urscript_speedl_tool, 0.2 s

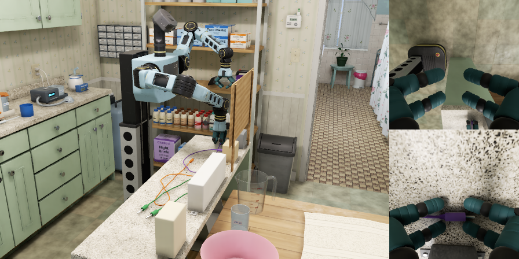R 136 705 1787, 0 100 -1, 26 1 97, 22, tips 19 -19 109, 19 19 109, -19 19 109, -19 -19 109. L 190 508 2219, 0 100 0, 94 0 -34, 22, tips 19 19 109, 19 -19 109, -19 -19 109, -19 19 109. Base. Camera 1563, 0 33 94, 100 -1 0

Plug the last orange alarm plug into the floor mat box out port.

speedl(in_tool([0.113, 0.003, 0.005, -0.01, 0.01, -0.29]), a=5) # right
rq_move(203) # right
set_thumb([0.000, 0.000, 0.000]) # right
set_index([0.000, 0.000, 0.000]) # right
set_middle([0.000, 0.000, 0.000]) # right
set_ring([0.000, 0.000, 0.000]) # right
speedl(in_tool([0.000, 0.000, 0.000, 0.00, 0.00, 0.00]), a=5) # left
rq_move(206) # left
set_thumb([0.000, 0.000, 0.000]) # left
set_index([0.000, 0.000, 0.000]) # left
set_middle([0.000, 0.000, 0.000]) # left
set_ring([0.000, 0.000, 0.000]) # left
set_base([0.000, 0.000, 0.00])
